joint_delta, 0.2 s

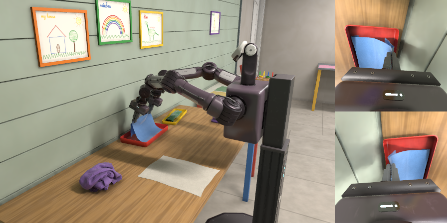R joints 111 4 -127 50 -57 24 47, 727 -88 918, 37 5 -93, -92 -11 -37, 2. L joints 114 7 -127 59 -61 18 62, 703 103 918, 37 5 -93, 92 11 37, 2. Torso joints 611. Base. Camera -292 1354 1486, 49 -81 -31, -86 -52 0

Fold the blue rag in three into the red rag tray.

R468473495437504508478501 L471484500452505499478501
